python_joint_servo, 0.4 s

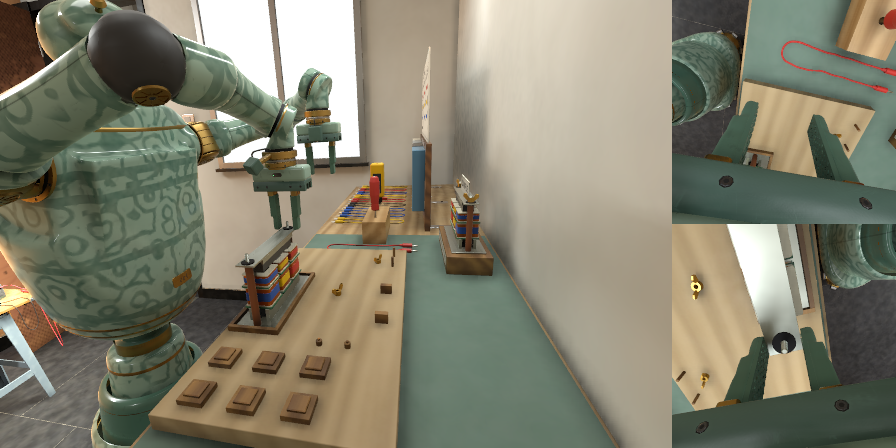R joints 120 3 -105 97 137 -89 25, 401 52 158, -1 0 -100, -100 0 1, 32. L joints 119 63 -91 117 150 -125 9, 419 290 238, 1 -1 -100, 100 1 1, 48. Torso joints 298. Base. Camera 665 -562 348, -24 93 -29, 97 23 -7
right.servo_j([2.093, 0.047, -1.826, 1.696, 2.383, -1.554, 0.434])
right.gripper.move(0.032)
left.servo_j([2.082, 1.098, -1.595, 2.036, 2.610, -2.174, 0.163])
left.gripper.move(0.048)
torso.move(0.298)
base.move(0.000, 0.000, 0.000)

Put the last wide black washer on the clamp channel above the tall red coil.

right.servo_j([2.139, 0.069, -1.822, 1.639, 2.461, -1.609, 0.442])
left.servo_j([2.081, 1.095, -1.596, 2.033, 2.609, -2.174, 0.163])
